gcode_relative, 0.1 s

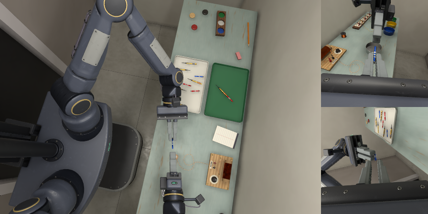R 440 77 194, -19 92 -34, 7 -34 -94, 13. L 426 146 181, 23 -91 -35, -97 -24 1, 5. Camera 395 73 982, -5 22 -98, 98 21 0

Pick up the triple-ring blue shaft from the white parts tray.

T2 G91 G1 X-0.1 Y-1.0 Z0.3 A0.1 B0.1 C-0.5 S0.0
